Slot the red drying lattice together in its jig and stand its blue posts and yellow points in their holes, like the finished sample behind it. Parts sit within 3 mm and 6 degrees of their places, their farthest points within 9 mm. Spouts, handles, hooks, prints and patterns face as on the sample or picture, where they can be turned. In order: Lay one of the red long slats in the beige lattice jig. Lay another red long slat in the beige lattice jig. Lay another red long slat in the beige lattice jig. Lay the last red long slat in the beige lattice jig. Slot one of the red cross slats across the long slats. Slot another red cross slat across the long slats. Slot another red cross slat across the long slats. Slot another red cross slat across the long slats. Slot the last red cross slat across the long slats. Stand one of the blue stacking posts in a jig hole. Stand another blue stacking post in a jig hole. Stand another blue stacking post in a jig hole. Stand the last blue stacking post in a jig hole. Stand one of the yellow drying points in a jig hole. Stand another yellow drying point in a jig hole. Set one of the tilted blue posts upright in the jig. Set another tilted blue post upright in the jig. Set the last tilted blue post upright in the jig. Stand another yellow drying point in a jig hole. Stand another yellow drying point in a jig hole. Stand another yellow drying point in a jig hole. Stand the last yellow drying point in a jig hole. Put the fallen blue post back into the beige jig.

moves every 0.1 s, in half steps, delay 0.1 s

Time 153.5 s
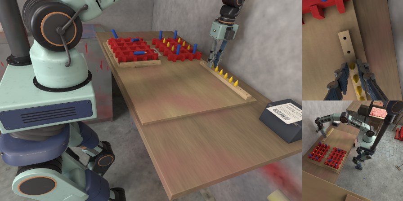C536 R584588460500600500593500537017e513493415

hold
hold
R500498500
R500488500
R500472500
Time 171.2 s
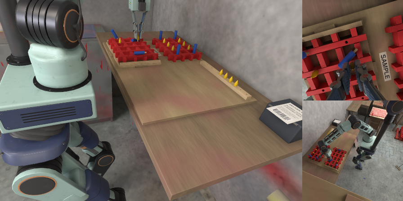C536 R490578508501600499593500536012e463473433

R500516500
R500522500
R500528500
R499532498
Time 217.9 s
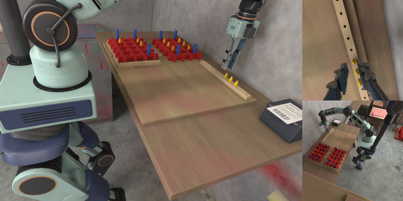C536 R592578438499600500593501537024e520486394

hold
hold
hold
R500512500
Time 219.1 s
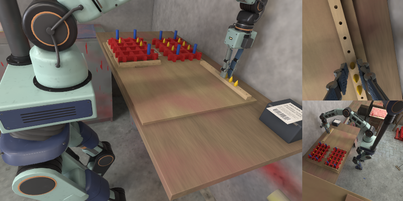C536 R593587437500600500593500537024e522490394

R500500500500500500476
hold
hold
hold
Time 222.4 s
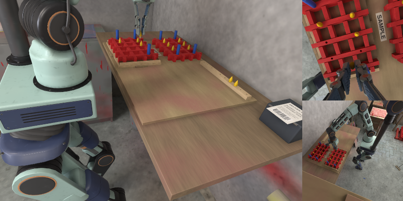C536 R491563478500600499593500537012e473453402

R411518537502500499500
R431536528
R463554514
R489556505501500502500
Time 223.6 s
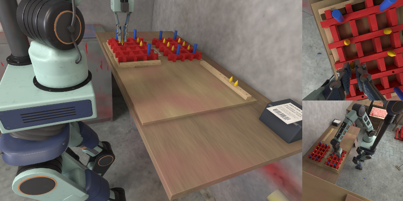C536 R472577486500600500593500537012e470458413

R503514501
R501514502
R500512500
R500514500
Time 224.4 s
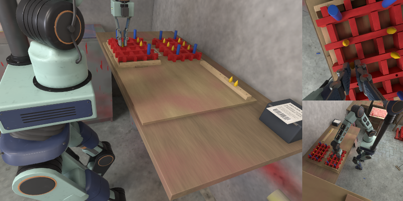C536 R472582485501600499593500537012e471460415

R500508500500500500511
hold
hold
R500500500
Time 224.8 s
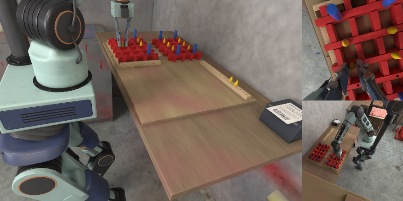C536 R472583485501600499593500537023e471460416

R500494500
R500482500
R500464500
R502440499
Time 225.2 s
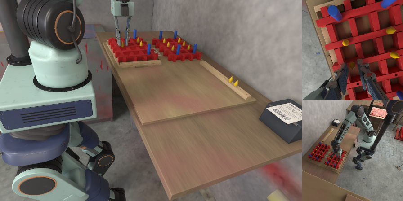C536 R472580485501600499593500537024e471460415

R511426495
R540436482
R571460467
R591484458
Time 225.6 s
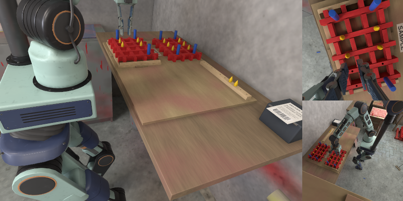C536 R478566483501600499593499537024e470455408

R596500456
R594510456
R594510456
R596510456500500500500
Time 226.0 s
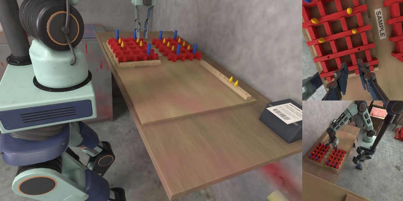C536 R498566474500600499593500537024e475453401

R596510456
R594510456
R594510456
R594510456
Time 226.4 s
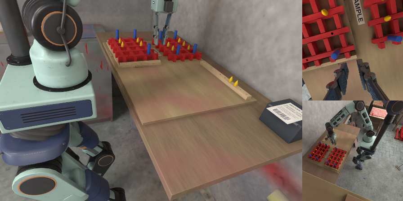C536 R520568464500600500593500537024e482455398

R594510456
R596510456
R596510456500500500500
R596510456
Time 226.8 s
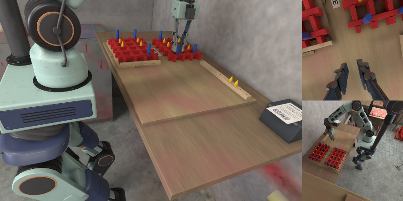C536 R540571455500600500593500537024e491458395

R596510456
R596510456
R596512456
R594510456
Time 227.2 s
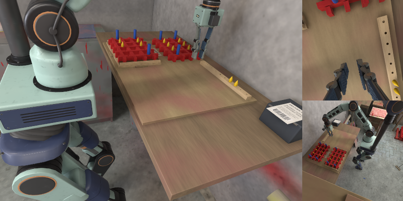C536 R562573445500600500593501537024e501465393

R594510456
R593510457
R591512458
R582514462
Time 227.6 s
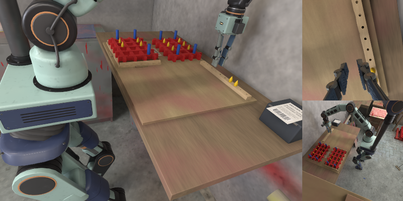C536 R582575436500600500593501537024e512474390

R568514470
R548514479
R527516488
R513512494
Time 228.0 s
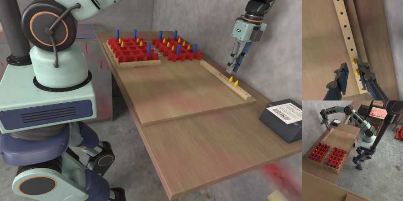C536 R595578430500600500593500537024e521485389

R504508498
R500504500500500500500
hold
hold
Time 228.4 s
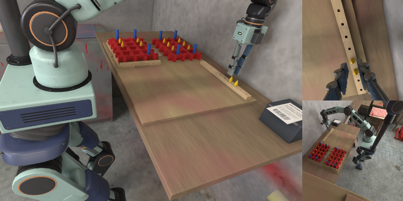C536 R596580429500600500593500537024e522487389

hold
R501510502
R501522502
R500530500
R500530500
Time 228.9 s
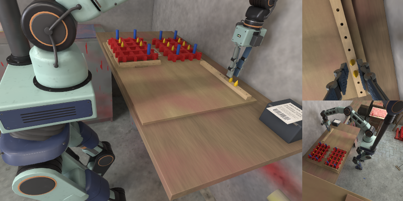C536 R597583430500600500593500537024e522488389

R500522500
R501514502
R500506500
R500502500
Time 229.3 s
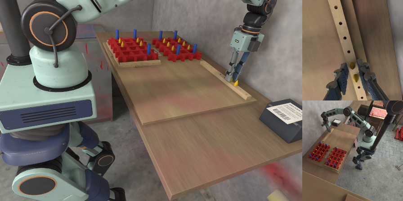C536 R597587430500600500593500537024e523490390

hold
R500500500500500500476
hold
hold
hold
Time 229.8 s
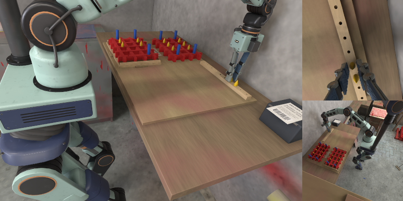C536 R597587430500600500593500537016e523490390

hold
hold
R500498500
R500486500
R500472500
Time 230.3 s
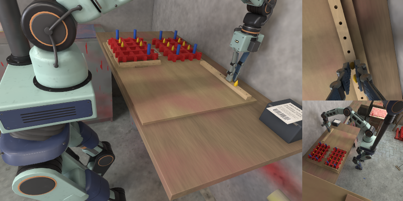C536 R597587430500600500593500537012e523490390

R495450502
R484436509
R456442524
R428456540
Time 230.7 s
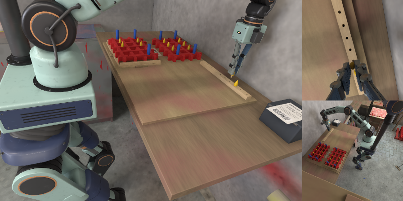C536 R595578430500600500593500537012e521485389

R412472549
R410484548
R411492550
R407494552
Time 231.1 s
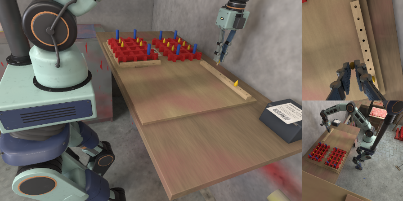C536 R578571440501600500593500537012e510472391

R405492552
R407492552
R407492552
R407492552
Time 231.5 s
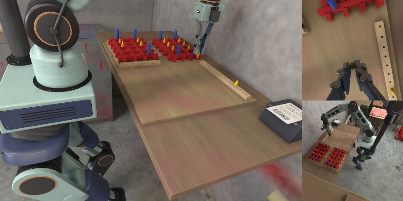C536 R557569451500600500593500537012e500464394

R407492552
R407492552
R407492552
R407492552
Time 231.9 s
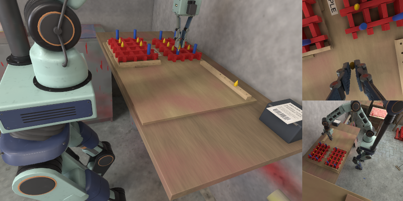C536 R537567462500600500593500537012e491459398

R409492551
R408494549
R407500552
R411508550502500499500
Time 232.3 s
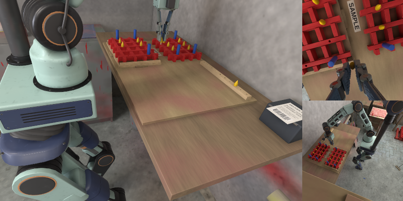C536 R516566473500600499593500537012e483457402

R432528539
R454544525
R481544511
R495534504
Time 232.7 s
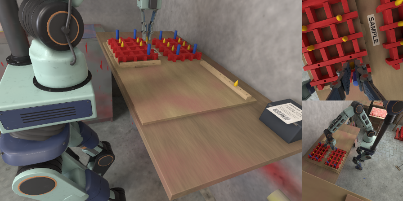C536 R501571481501600500593500537012e480458408

R502520499
R501512497
hold
hold
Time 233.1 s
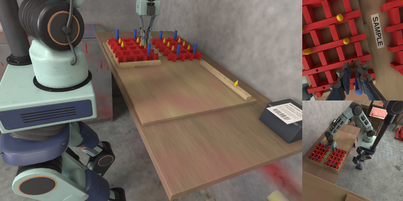C536 R500577481500600500593500537012e481460410

hold
R499502503
R500506504
hold
R501504502
